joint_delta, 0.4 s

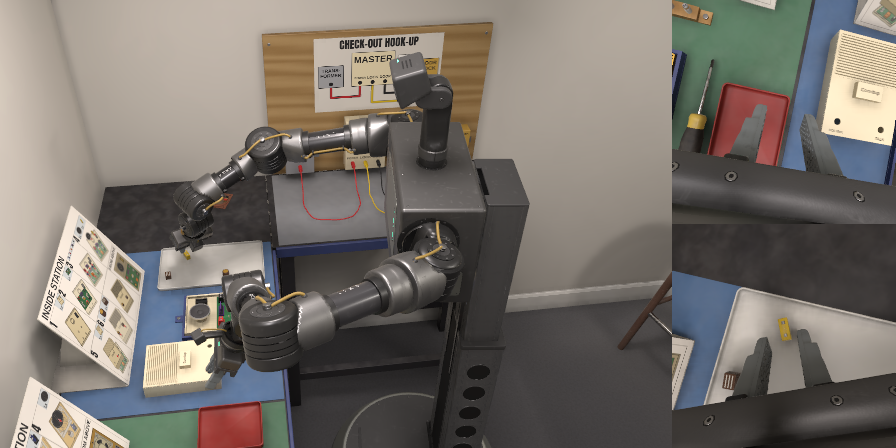R joints 83 6 -115 46 -72 -19 10, 701 -266 64, 29 -44 -85, -83 -56 0, 28. L joints 102 39 -119 119 -63 -30 -6, 547 283 154, 47 6 -88, 13 -99 0, 36. Torso joints 832. Base. Camera 276 1252 1382, -1 -78 -63, -100 1 0

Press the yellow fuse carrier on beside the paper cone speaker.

R489497493476518504483500
